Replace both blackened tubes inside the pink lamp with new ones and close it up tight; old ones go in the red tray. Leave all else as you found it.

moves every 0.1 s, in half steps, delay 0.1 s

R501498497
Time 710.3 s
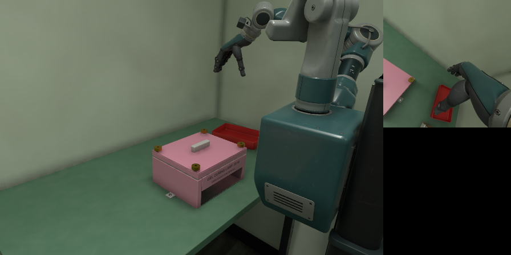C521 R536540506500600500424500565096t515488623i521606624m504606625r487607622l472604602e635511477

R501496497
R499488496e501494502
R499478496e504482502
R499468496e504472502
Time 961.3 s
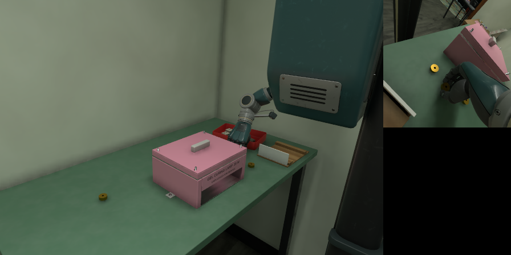C521 R553625497500600501452501413020t515527625i521562626m504562626r488561622l472562609e622528497

Rt501510497i500496498m500500499
Rt501513496i500494498m500499499
R499494496m500497499
R499486496i499493498m500496498l501499500
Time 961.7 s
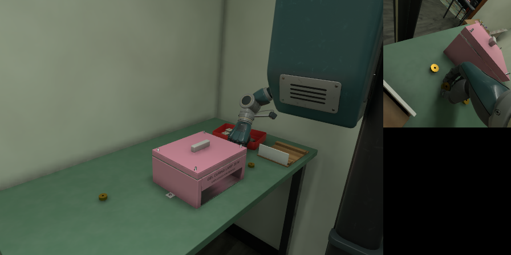C521 R553624497500600501452501412018t515530624i521562625m504564625r488557622l472560609e622528497

R499472496500496500500t501509498m500495498
R498454494500488500500t501510498e508474504
R497438488500478500500
R494426477500470500500t501511497i500493498
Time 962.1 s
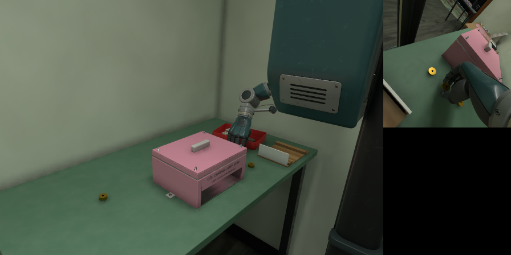C521 R553615496500600501460500409018t515530624i521562625m504563625r488557622l473559609e624523497

R494426470500464500500
R494432466500462500500t501512497
R492440462500462500500
R490446461500462500500
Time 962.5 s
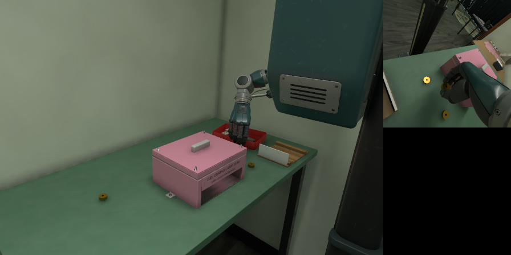C521 R552601489499600501486501401017t515530624i521562625m504563625r488557622l473559609e623520498

R490452461499462498500
R489456459499464498500
R491458458500464500500
R491462458500464500500
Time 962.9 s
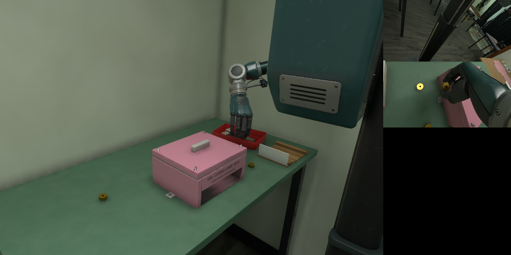C521 R550591481499600501514501401017t515530624i521562625m504563625r488557622l473559609e619520500

R491466458500462500500e469498511
R489470459500462500500
R490472461500464500500
R492476460499464498500
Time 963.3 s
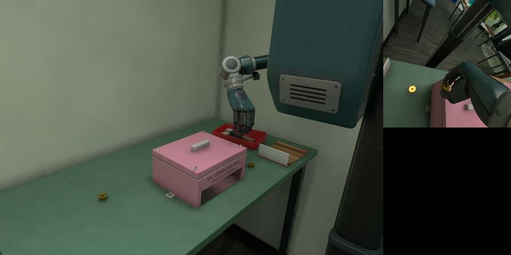C521 R548585474499600501538501408017t515530624i521562625m504563625r488557622l473559609e614520502

R493482461500462500500
R493488464500462500500
R492496467502464499500
R494506473500466500500
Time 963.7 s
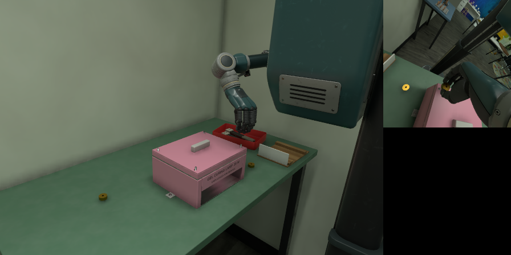C521 R546582466499600501565501424017t515530624i521562625m504563625r488557622l473559609e602524504

R497516481500472500500
R499526488499484498500
R499524496500494500500
R501512497
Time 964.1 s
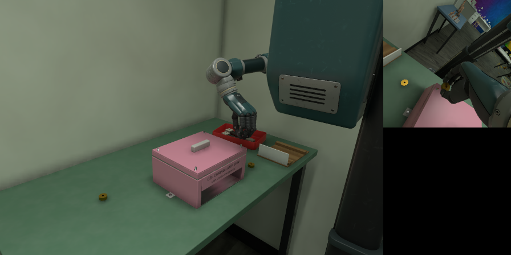C521 R545586463499600500575501434017t515530624i521562625m504563625r488557622l473559609e598527503

hold
hold
hold
R501502502499500498500
R502504503
